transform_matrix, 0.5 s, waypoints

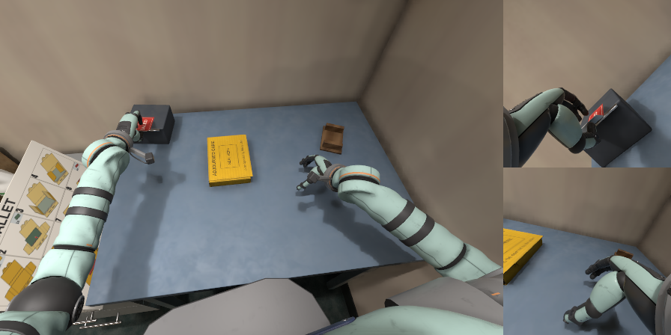R 417 -280 829, 26 43 -86, 86 -52 0, 70, tips 13 -2 104, 18 81 105, 3 81 105. L 680 132 865, 56 -12 -82, -80 17 -58, 8, tips 15 -25 91, 15 -54 91, 5 -36 62. Base. Head -17 50. Camera 113 -23 1390, 54 -19 -82, -29 -96 3
right matrix: 0.444 0.856 0.264 0.417 0.740 -0.516 0.431 -0.280 0.505 0.004 -0.863 0.829; gripper: 0.070; thumb: 0.013 -0.002 0.104; index: 0.018 0.081 0.105; middle: 0.003 0.081 0.105
left matrix: -0.213 -0.799 0.562 0.680 -0.977 0.174 -0.124 0.132 0.001 -0.575 -0.818 0.865; gripper: 0.008; thumb: 0.015 -0.025 0.091; index: 0.015 -0.054 0.091; middle: 0.005 -0.036 0.062
base: 0.000 0.000 0.000
head: -0.296 0.875

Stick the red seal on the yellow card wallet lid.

right matrix: 0.444 0.856 0.265 0.417 0.739 -0.517 0.432 -0.280 0.506 0.004 -0.862 0.829
left matrix: -0.213 -0.799 0.562 0.680 -0.977 0.174 -0.123 0.133 0.001 -0.575 -0.818 0.865; gripper: 0.003; thumb: 0.015 -0.028 0.089; index: 0.015 -0.050 0.091; middle: 0.005 -0.036 0.061
head: -0.294 0.874
